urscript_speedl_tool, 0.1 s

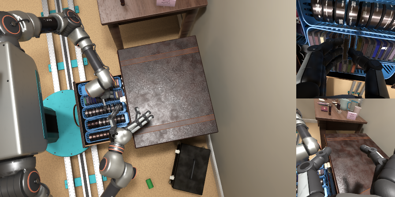R -88 1030 114, 22 22 95, 94 -30 -15, 64, tips 0 -42 145, 23 102 129, 0 40 147, -23 102 130. L -241 1427 238, 8 100 2, -97 8 -23, 8, tips 0 13 144, 23 -13 146, 0 -13 146, -23 -13 146. Camera 1504, 0 99 15, 100 0 0

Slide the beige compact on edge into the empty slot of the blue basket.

speedl(in_tool([0.000, 0.000, 0.000, 0.00, 0.00, 0.00]), a=5) # right
rq_move(125) # right
set_thumb([0.000, 0.000, 0.000]) # right
set_index([0.000, 0.000, 0.000]) # right
set_middle([0.000, 0.000, 0.000]) # right
set_ring([0.000, 0.000, 0.000]) # right
speedl(in_tool([0.000, 0.000, 0.000, 0.00, 0.00, 0.00]), a=5) # left
rq_move(255) # left
set_thumb([0.000, 0.052, 0.020]) # left
set_index([0.000, -0.021, 0.008]) # left
set_middle([0.000, -0.021, 0.008]) # left
set_ring([0.000, -0.021, 0.008]) # left
